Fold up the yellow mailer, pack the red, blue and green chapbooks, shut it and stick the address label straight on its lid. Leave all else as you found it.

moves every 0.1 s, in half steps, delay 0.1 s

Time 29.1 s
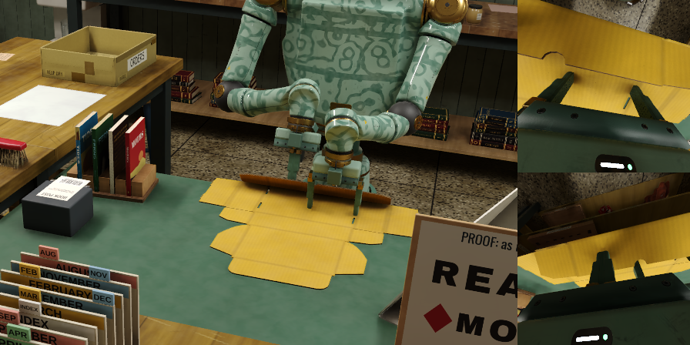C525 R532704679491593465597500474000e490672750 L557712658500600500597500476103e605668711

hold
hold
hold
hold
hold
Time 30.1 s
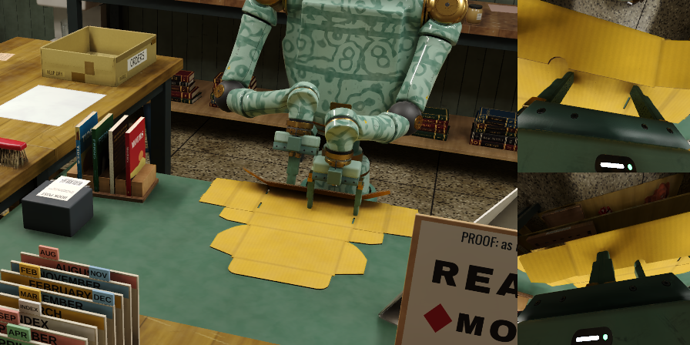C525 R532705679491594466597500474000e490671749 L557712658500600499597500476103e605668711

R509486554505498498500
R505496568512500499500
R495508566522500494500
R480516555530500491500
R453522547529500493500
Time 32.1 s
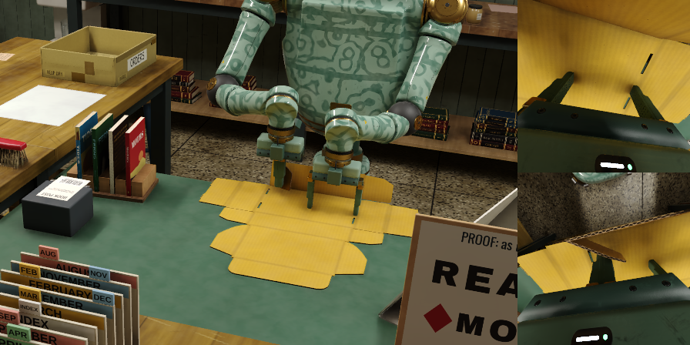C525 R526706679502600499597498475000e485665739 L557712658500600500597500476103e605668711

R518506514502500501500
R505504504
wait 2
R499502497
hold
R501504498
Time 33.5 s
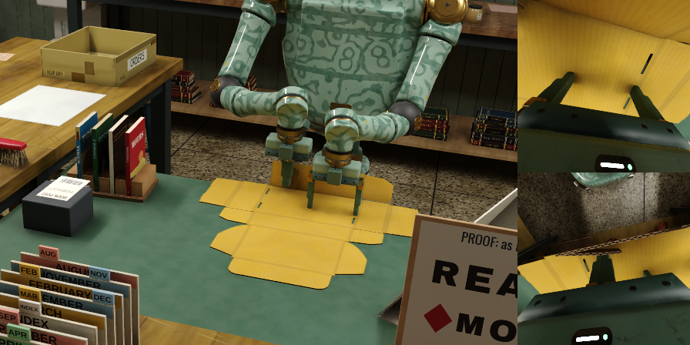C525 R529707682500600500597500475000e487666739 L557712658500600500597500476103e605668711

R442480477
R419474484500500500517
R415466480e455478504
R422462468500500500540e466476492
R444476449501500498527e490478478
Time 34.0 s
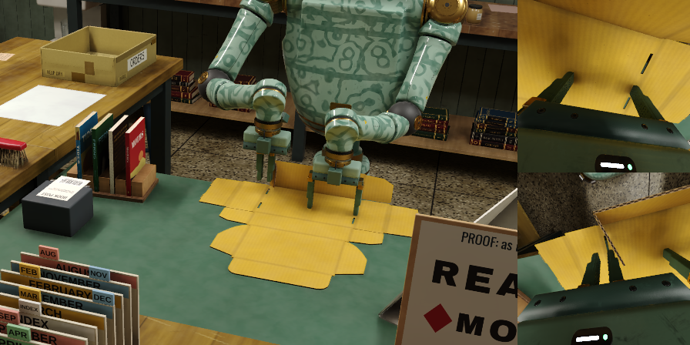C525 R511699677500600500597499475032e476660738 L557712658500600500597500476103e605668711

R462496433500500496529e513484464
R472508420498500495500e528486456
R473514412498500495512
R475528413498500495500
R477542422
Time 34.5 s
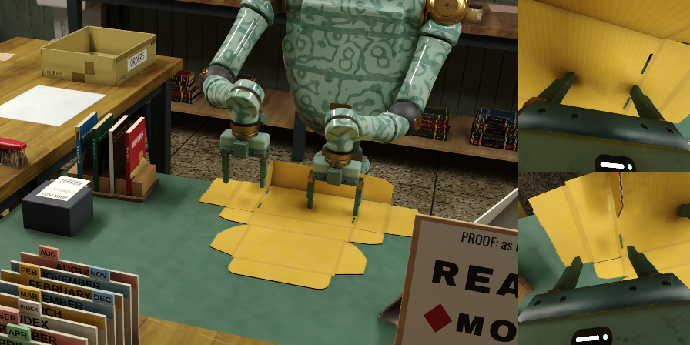C525 R502699660505600500597495475082e481656729 L557712658500600500597500476103e605668711

R482544442
R489536460
R496522479
R500510491497500501503
hold
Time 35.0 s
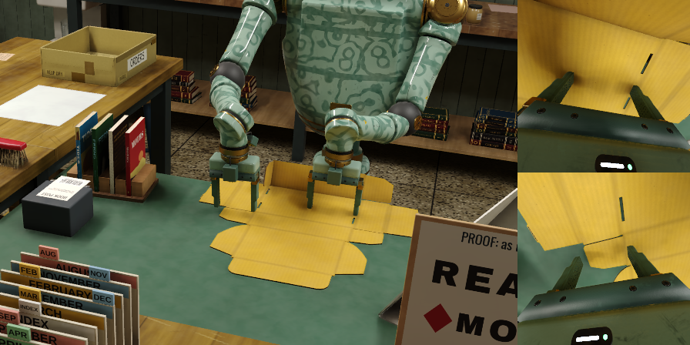C525 R498707647506600499597494475082e488650719 L557712658500600500597500476103e605668711

R499504497
hold
hold
hold
R500510496
R500518496
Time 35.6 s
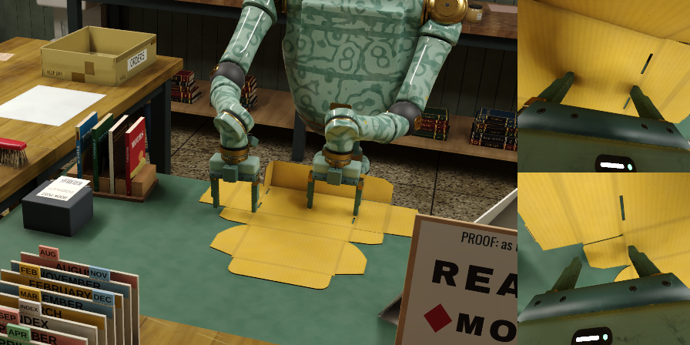C525 R498707647506600498597494475085e488650720 L557712658500600500597500476103e605668711

R498520495
R499520493
R508512492
R514508493
R521508492
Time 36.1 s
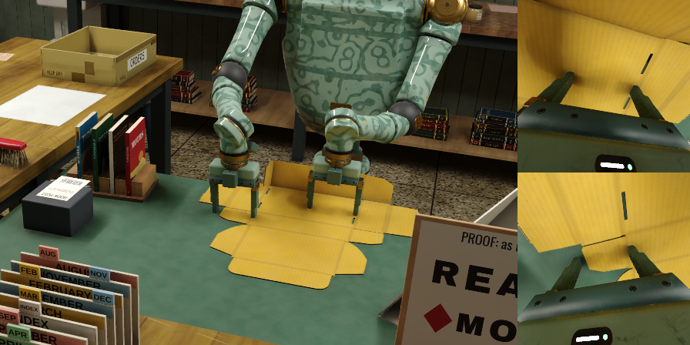C525 R498711646505600498597495474085e489650719 L557712658500600499597500476103e605668710

R524506491
R518506493
hold
hold
R513504495
R516502494
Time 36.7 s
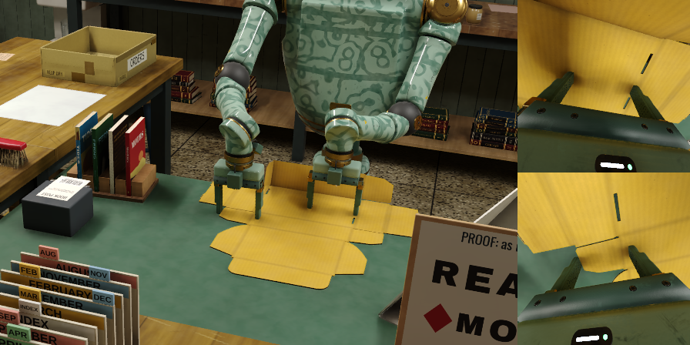C525 R500711646504600499597496474086e491650718 L557712658500600500597500476103e605668711

R516494494
R516484494
R518476493500500496500
R520472494
R525472493
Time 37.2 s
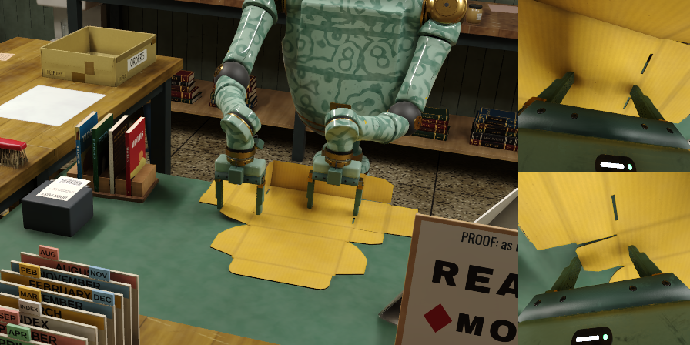C525 R501707645503600499597497475086e491649718 L557712658500600500597500476103e605668711

R525474493499500493500
R511484496497500488500
R491496500495500481494
R476510505496500474500
R469520506493500471488
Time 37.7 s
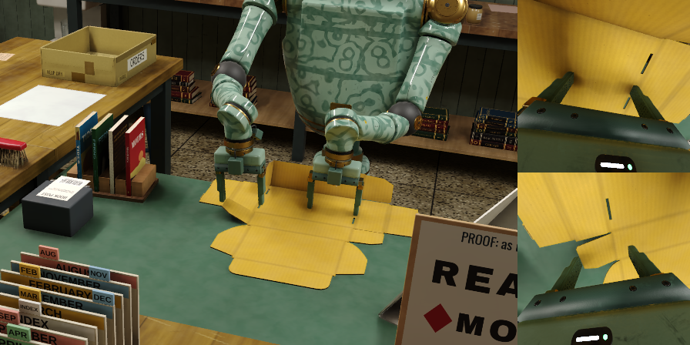C525 R500702645514599496596485475085e487650720 L557712658500600500597500476103e605668711

R479528504493500471500
R494530499494500473482
R506516496493500475500
R511494494493502475500
R511476494493502471500
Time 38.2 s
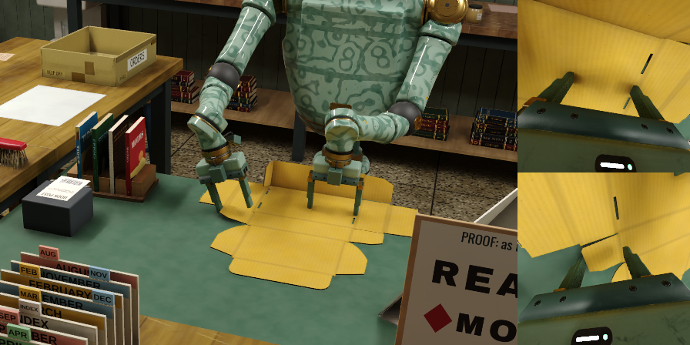C525 R498707646536593491590463477067e484652723 L557712658500600500597500476103e605668711

R517468492492500468500
R531460489492498473500
R543456486495500481500
R560464483
R571478478500500496500
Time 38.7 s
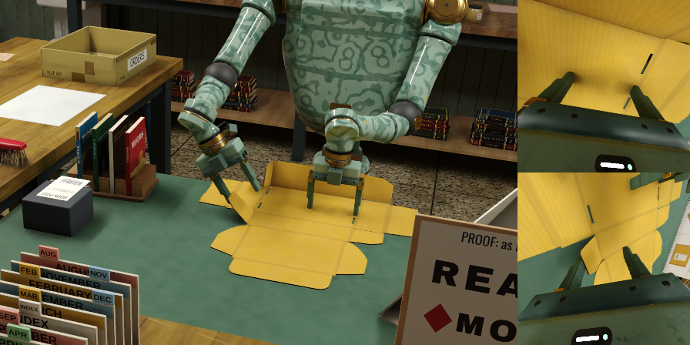C525 R505696644555582485580443479067e483652724 L557712658500600500597500476103e605668711

R578496477
R575512478
R563524480
R551528483
R536532487
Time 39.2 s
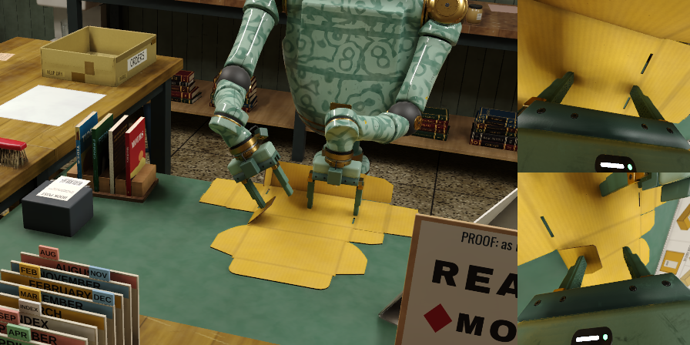C525 R524697639556582486579443479067e492653720 L557712658500600500597500476103e605668711

R526532492
R514520493
hold
R499502497
hold
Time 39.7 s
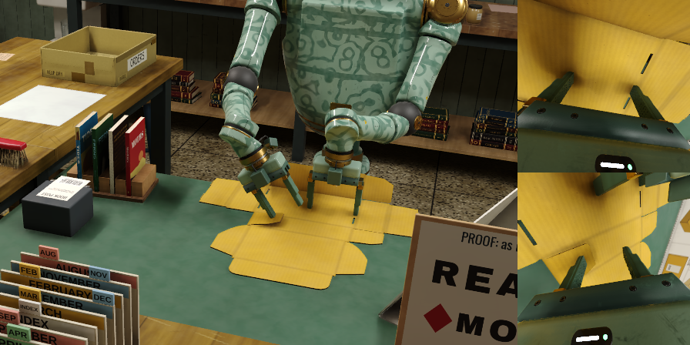C525 R529702638556582485579442479067e496653718 L557712658500600500597500476103e605668711

R496500498500500500496
R487488501502500505500
R472476505503500512495
R452478510506500522495
R442486512510500528495
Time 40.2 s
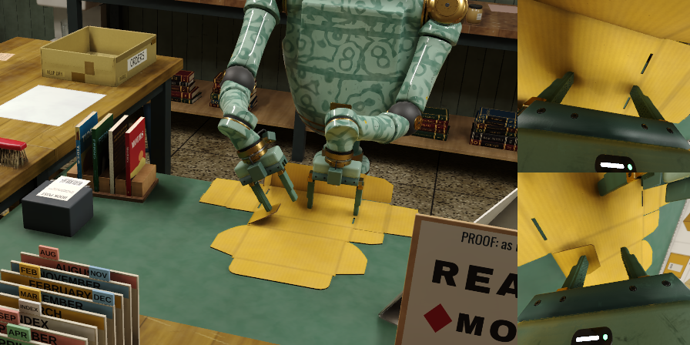C525 R525698639550585486583448478057e494653719 L557712658500600500597500476103e605668711

R443494510511500531495
R451500507510500533495
R461508498510498533495
R466514487510498533495
R470522478512500532495
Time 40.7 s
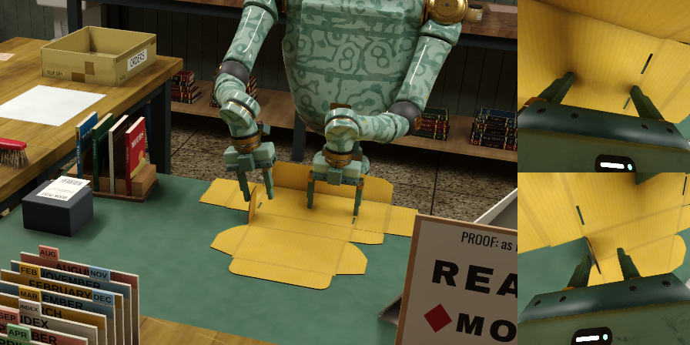C525 R512698641523597494594476476045e491649717 L557712658500600500597500476103e605668711

R472528475513500530495
R483526475511500524495
R487518479508500517495
R492510488502498510495
R496504494500500504495
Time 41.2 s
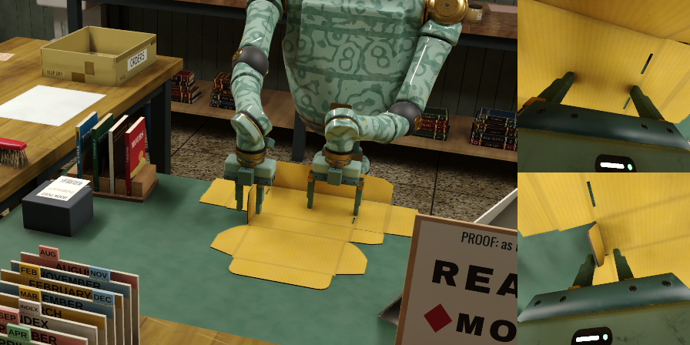C525 R506703636502600504597499474033e502635706 L557712658500600500597500476103e605668711

R499504497500500500495
R502502496500500500495
R499502497500500500495
R499502497500500500495
R499502497501500498495
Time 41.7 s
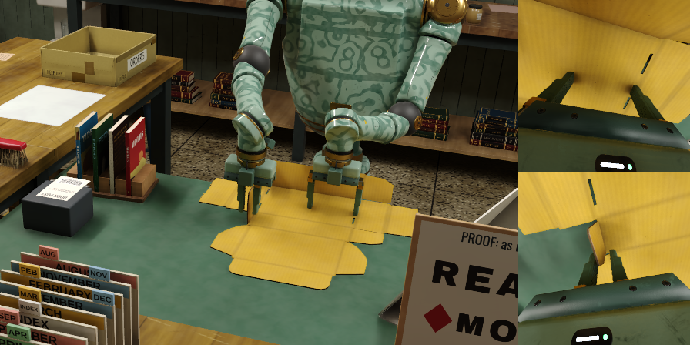C525 R506703636500600503597500475020e503635705 L557712658500600500597500476103e605668711

R502502496501500498495
R502502496500500500495
R499504497500500500495
R496504498500500500496
R499502497500500500497
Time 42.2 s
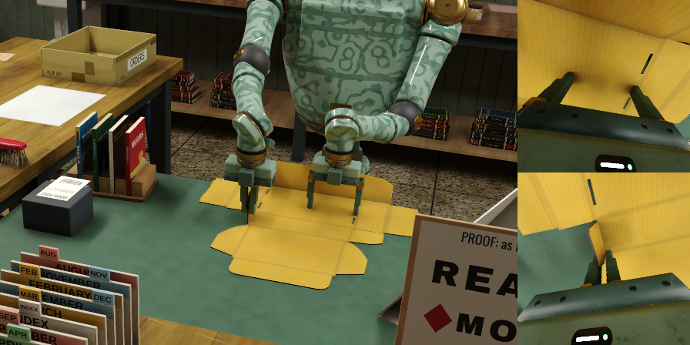C525 R506703636501600503597500475007e503635705 L557712658500600500597500476103e605668711

hold
R499502497500500500497
hold
hold
R497502497502500501504
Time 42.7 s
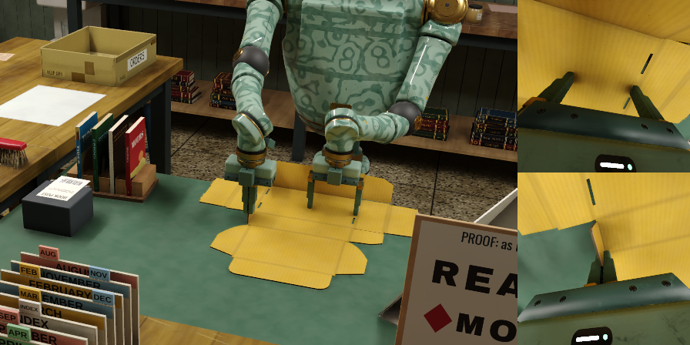C525 R506703636501600503597499475002e503635705 L557712658500600500597500476103e605668711

hold
hold
hold
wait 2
R499492506495500502500
R503482514488500503500
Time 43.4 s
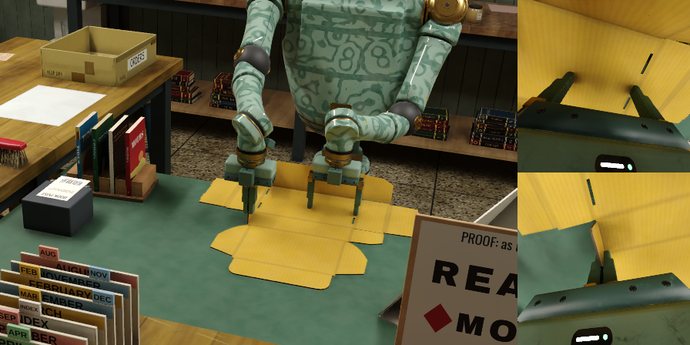C525 R506703636501600503597500475002e503634705 L557712658500600500597500476103e605668711

R505474524483500504500
R509472530486500503500
R513474534488498503504
R516478538488498501500
R519484541488498501504
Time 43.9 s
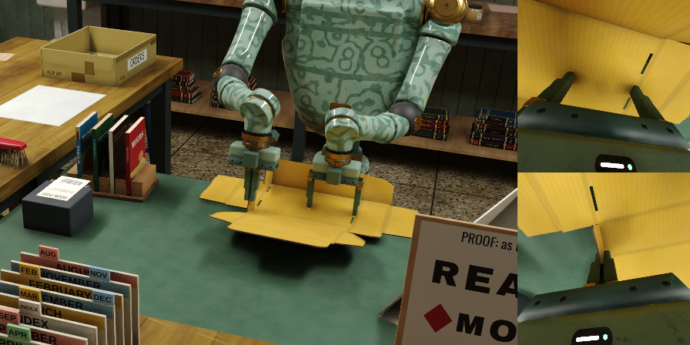C525 R507698644494598483596501473003e490652720 L557712659499600500596501472103e605668711

R519492541488496501500
R519498541488494501500
R519506541488494501500
R521514542488496501500
R521522542488496501500
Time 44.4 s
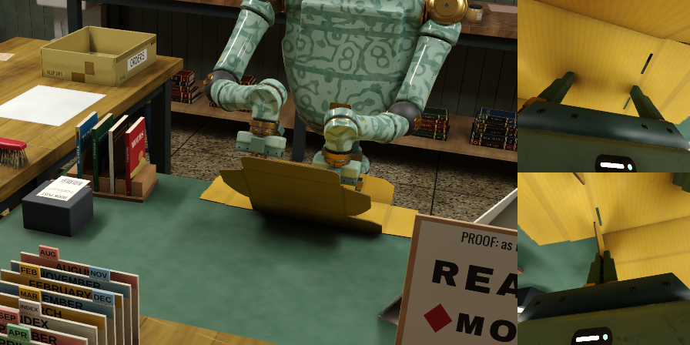C525 R509696655490593464596500473003e482662736 L557712659500600500596500471103e605668711

R521530537490496502500
R517534531493496501500
R515532520500494500500
hold
R508520501507496499500
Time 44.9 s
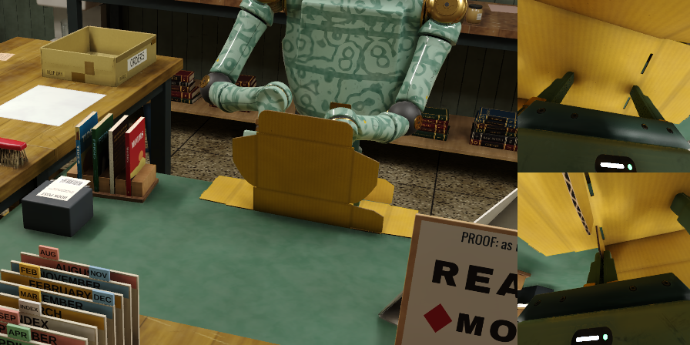C525 R511699661487588454596500473003e480666745 L557712659500600500596500471103e605668710

hold
hold
R504518500497498501500
R501518503485500504500
R500518504480500506500
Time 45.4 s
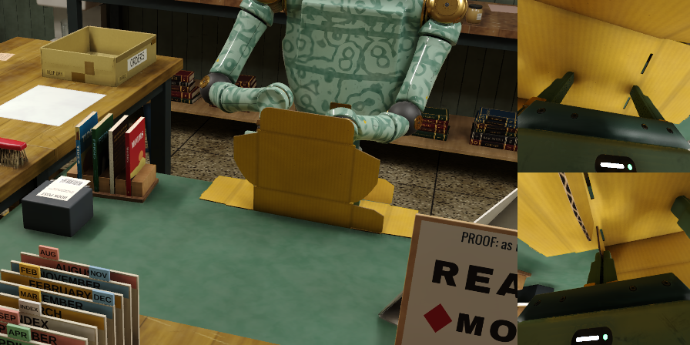C525 R512699662486585450596500473002e480666746 L557712659500600500596500472103e605668711

R500520504480500506500
R500524504484500506500
R500526504491500505500
R500528504494498504500
hold
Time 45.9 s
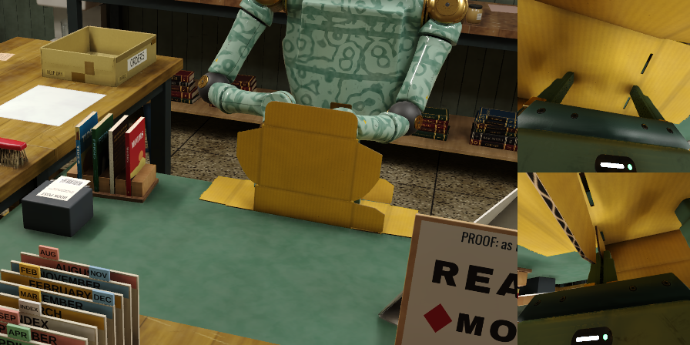C525 R512700662482575436596500472003e478668753 L557712659500600500596500472103e605668710

hold
R501528498 L507508499501496498487
R499526493 L508486497501500498460
R499526493 L509456495500502500500
R499526493 L508434492499502506466e487496505
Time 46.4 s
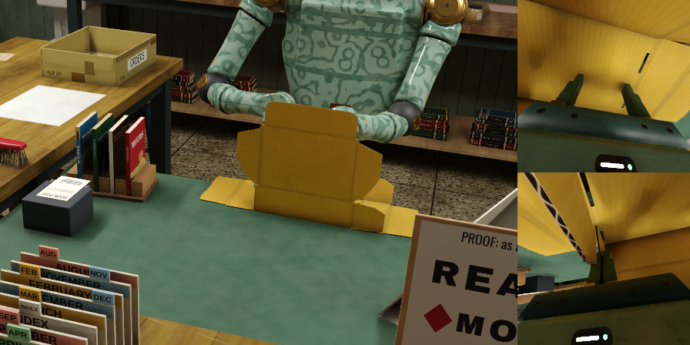C525 R512700662482574435596500473002e477668754 L558710659501600500596500472063e605668711

L524438491500500515500e503504508
L544450484500498526483e520514513
L559466480502498531500e549518504
L563478475503500532490e564516493
L565492467508502532500e575508478
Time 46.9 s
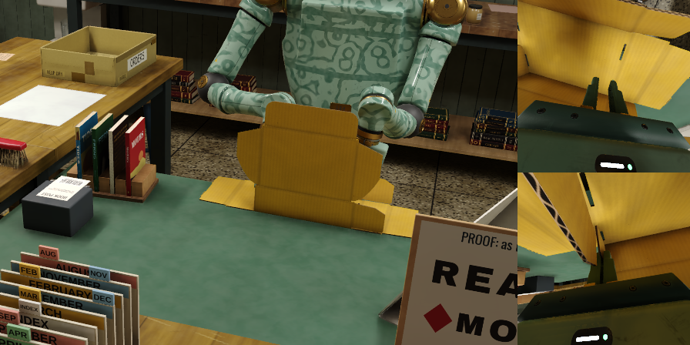C525 R512700662482574435596500473002e477668754 L568696656480598500594519472008e608671713

L564504458514502532492e591498461
L565510450519504532500e597486448
L565512441519504532500e573478449
L559516434515502531500e537474455
L548524429511500529500
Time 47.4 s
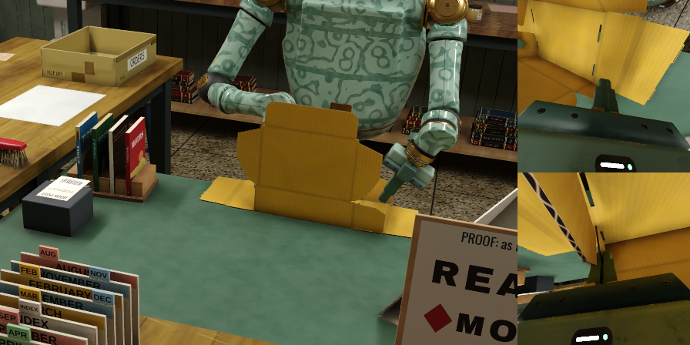C525 R512700662482574435596500473002e477668754 L586697643452587514583550475000e629669703

L525534423508500526500
L495538426505500518500
L453534453501498507500
L428528486496496500500
L445520515485490500500
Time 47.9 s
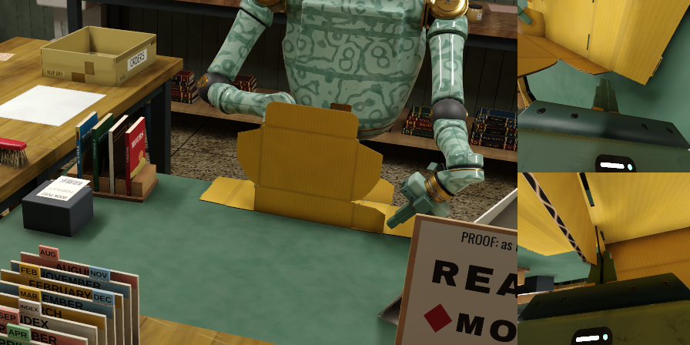C525 R512700662482574435596500473002e477668754 L584704628438576518573565479000e628657689

L478512536476482500500
L498506545473480497500
L503504547473480492500
L498506540474484484500e494544589
L494506534477490477500e487528571
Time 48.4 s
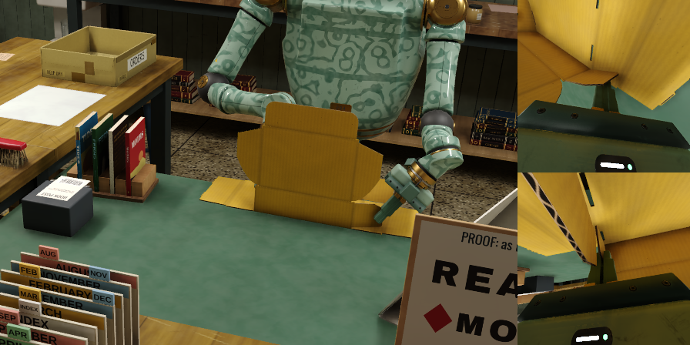C525 R512700662482574435596500473002e477668754 L581706637440579491579557477000e627672709

L489506530479494473500e485520555
L485506529482496470500
L484506528486496468500
L480506526487498466500
L473506523487500466500
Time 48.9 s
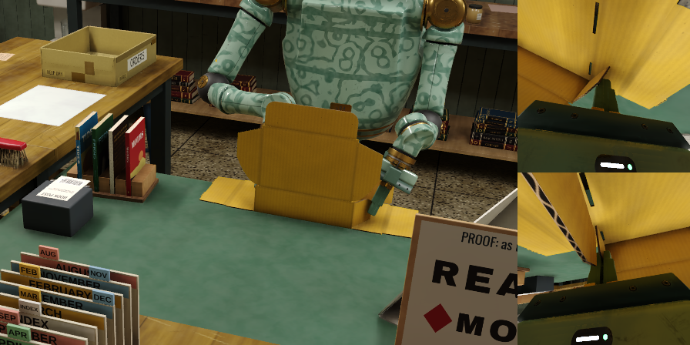C525 R512700662482574435596500473002e477668754 L578706645462589474591530473000e623677723

L465504520488500467500
L455504518490500467500
L441506516491500470500
L428502501e455484478
L424500484499500493500e467478455
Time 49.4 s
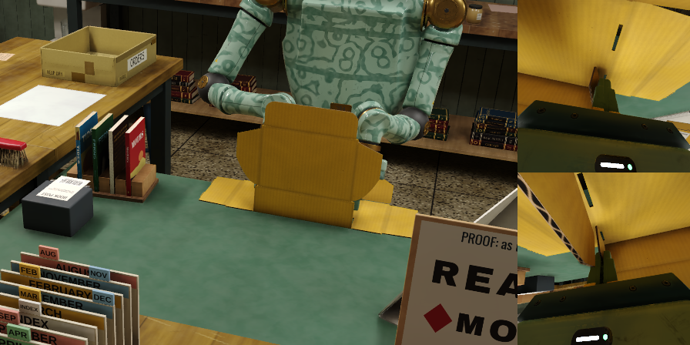C525 R512701661481574435596500473002e477668754 L567707650488593465596501471000e615677726

L443500471e479478449
L467500466500500500500
L485500478
L495500491
hold
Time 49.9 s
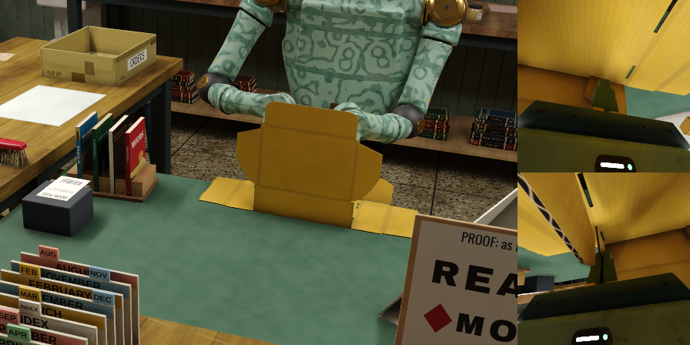C525 R512701661481574435596500473002e477668754 L556706645489593464596500471000e609672716

hold
hold
L499500497e525498478
L497500497e548492455
Le554486445
Le553482443
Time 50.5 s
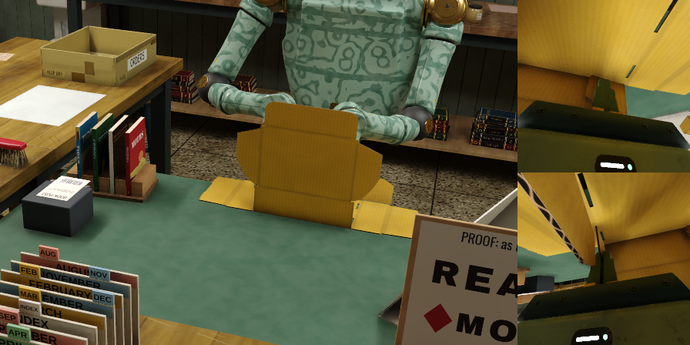C525 R512701661481574435596500472002e477668754 L556706645490593464596500471000e613671712

Le550476441
Le545468441
L499500497e543460440
Le537456440
L507500503e535464454
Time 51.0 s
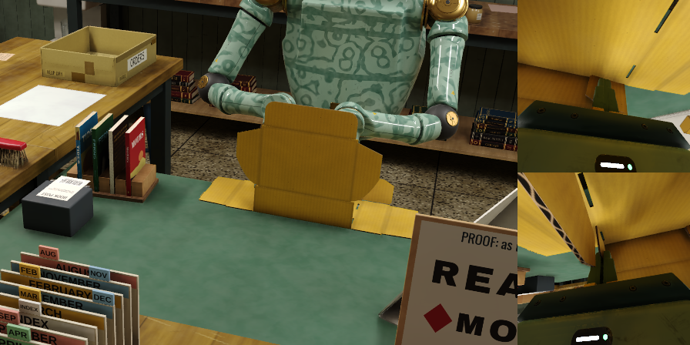C525 R512701661481574435596500472002e477668754 L556706645490593464596499471000e626664696

L522496519504498500500e536484483
L541492527510498498500e539498500
L562490523519500495500e546496498
L580492517527500492500
L592496518532500492500
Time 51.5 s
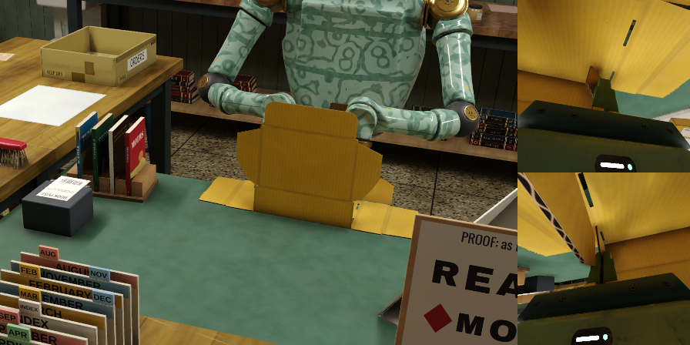C525 R512701661481574435596500472002e477668754 L569704650493597476596500472000e639659691

L595498526530500491500
L593500536526500492500
L592502544520500494500
L589504550518500495500
L580506561513500495500
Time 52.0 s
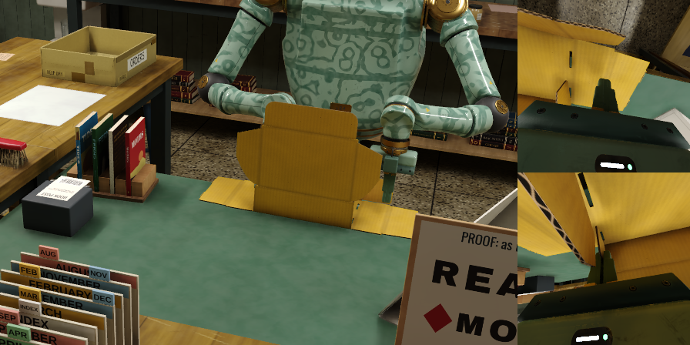C525 R512701661481574435596500472002e477668754 L592704659498600495596500472000e655656693

L563506576508500497500
L540506589505500498500
L517506597e538504538
L489506596e509516530
L459506585e476528511
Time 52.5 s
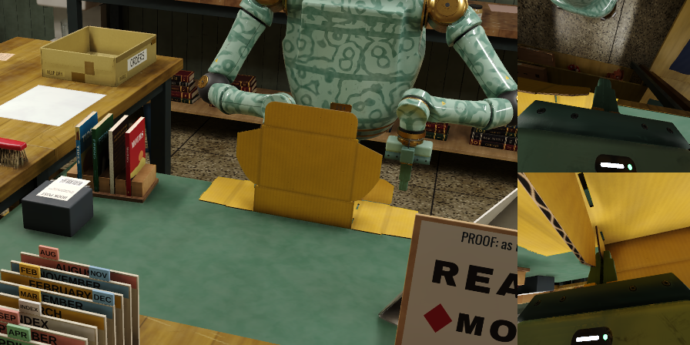C525 R512701661481574435596500472002e477668754 L604705682500600500596500472000e672654702

L434506556e446534494
L418504512499500502500
L427508481492500503500
L456518470480500506500
L491522461474500510500
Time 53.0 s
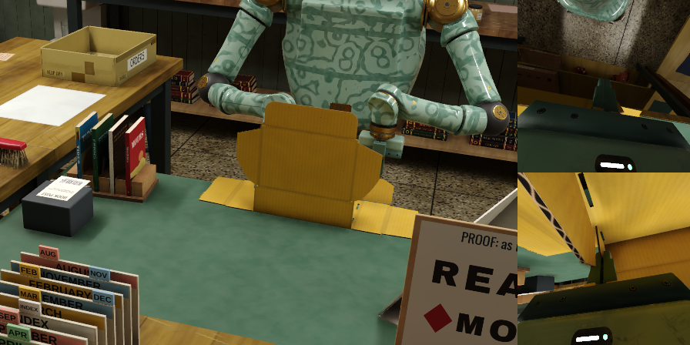C525 R512701661481574435596500472002e478668754 L587706689499600495596500472000e659661701

L520516445475500517500
L526508431483500523500
L511502424497500527500
L492496424507500525500
L473492432512502516500
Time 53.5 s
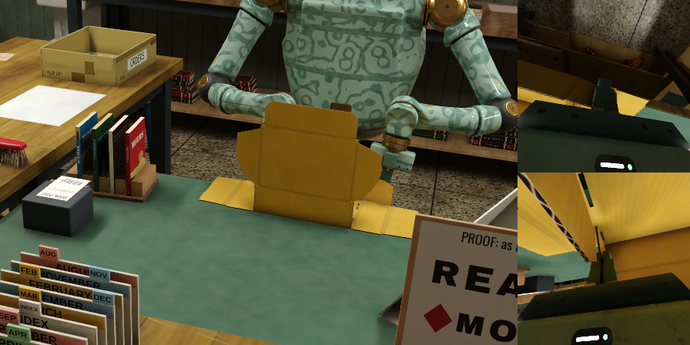C525 R512701661481574435596500472002e477668754 L589710673481597483595514473000e667660705

L454490445518504508500
L440492463521504496500
L435494485520504485500
L434496506515504476500
L442496523508502473500
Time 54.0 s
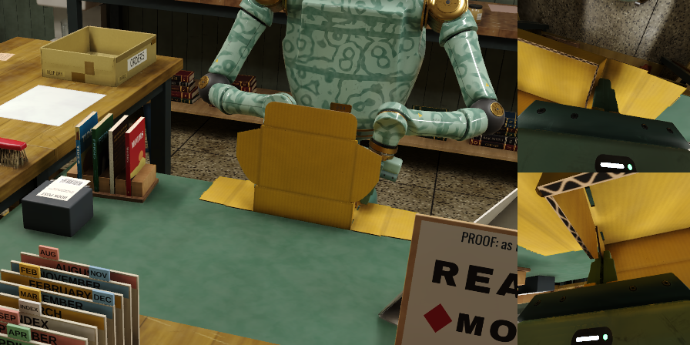C525 R512701661481574435596500472002e478668754 L575708664483599500595517473000e653658694

L452498536500500474500
L465502539497500481500
L479506539498500490500
L491508531
L495504515
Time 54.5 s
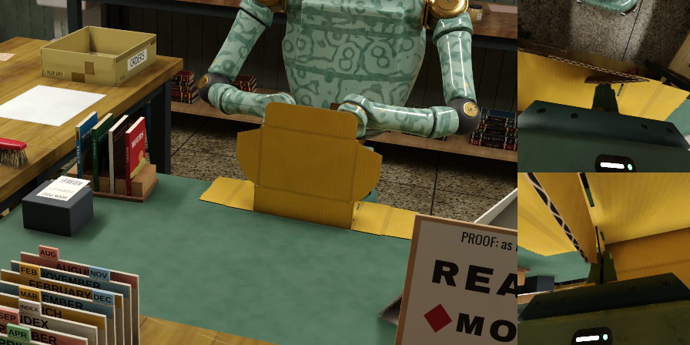C525 R512701661481574435596500472002e478668754 L566708673500600500596500472000e636657688

L498502504500500500500
hold
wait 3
L499502497
hold
hold
